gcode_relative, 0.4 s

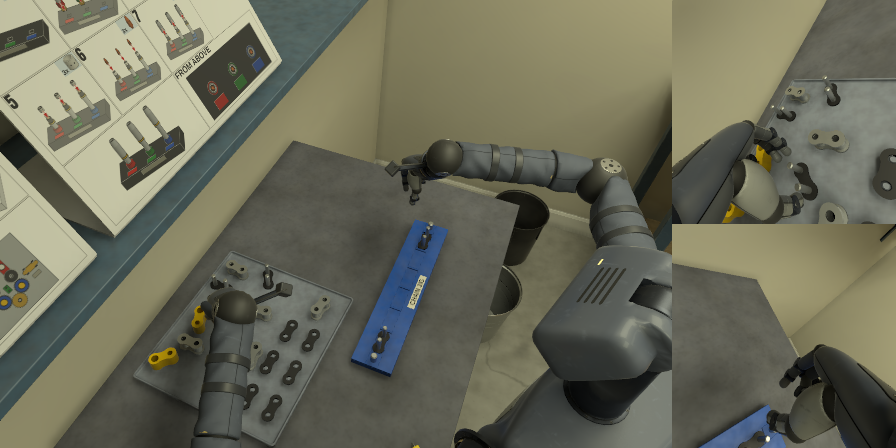R 641 -238 163, 0 0 -100, 92 -38 0, 18, tips 15 24 125, 16 70 126, 6 44 74, -10 40 66, -21 39 59. L 626 254 65, 0 0 -100, -99 11 0, 47, tips 15 -16 124, 24 -78 126, 6 -78 125, -10 -40 66, -21 -39 59. Base. Camera 0 452 1056, 55 -40 -74, -59 -81 1

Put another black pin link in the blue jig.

T1 G91 G1 X0.0 Y0.0 Z0.0 A0.0 B0.0 C0.0 S17.8
T2 G91 G1 X-0.3 Y0.1 Z-18.7 A0.0 B0.0 C0.0 S47.6
